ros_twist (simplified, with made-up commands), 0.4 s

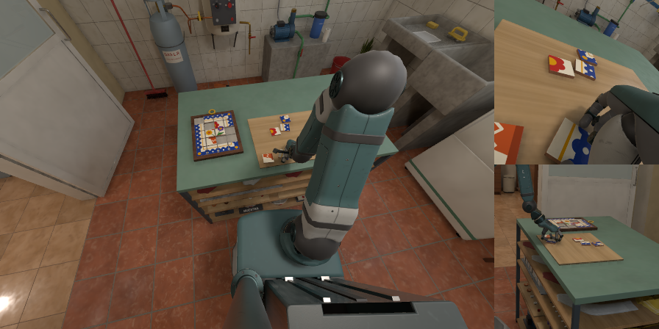R 475 -25 13, 8 19 -98, 93 -37 0, 30, tips 15 15 109, 16 78 109, 7 43 71. Base. Camera 7 172 723, 50 -1 -87, -2 -100 0

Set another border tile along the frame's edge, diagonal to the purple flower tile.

twist: {linear: {x: -0.001, y: 0.000, z: 0.000}, angular: {x: -0.06, y: 0.03, z: 0.08}}
gripper: {position: 0.032}
thumb: {thumb_x: 0.000, thumb_y: 0.000, thumb_z: 0.000}
index: {index_x: 0.000, index_y: 0.000, index_z: 0.000}
middle: {middle_x: 0.000, middle_y: 0.000, middle_z: 0.007}
cmd_vel: {linear: {x: 0.000, y: 0.000}, angular: {z: 0.000}}
